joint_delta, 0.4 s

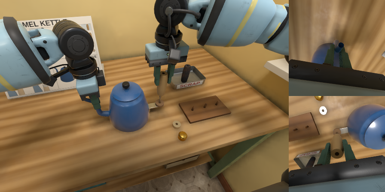R joints 135 34 -90 93 -80 96 -122, 543 -168 953, 0 0 -100, -2 100 0, 31. L joints 129 18 -91 86 97 -92 -19, 545 57 900, -1 0 -100, 100 6 -1, 14. Torso joints 328. Camera 218 -21 1231, 68 -18 -71, -25 -97 0

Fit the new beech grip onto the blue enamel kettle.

R470509468522471451506469 L501500500501500499500496
